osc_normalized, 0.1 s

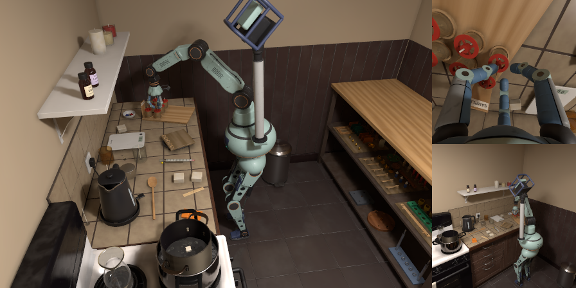R 530 -224 1024, 1 0 -100, 31 95 0, 26, tips 0 -21 147, 18 10 147, -18 11 147. Base. Camera 328 1704 2034, -8 -81 -57, -99 11 -2

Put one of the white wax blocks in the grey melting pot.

[-0.039, 0.131, 0.001, -0.002, -0.002, -0.069, 0.63, 0.000, 0.000, 0.000, 0.000, 0.000, 0.000, 0.000, 0.000, 0.000, 0.000, 0.000, 0.000]
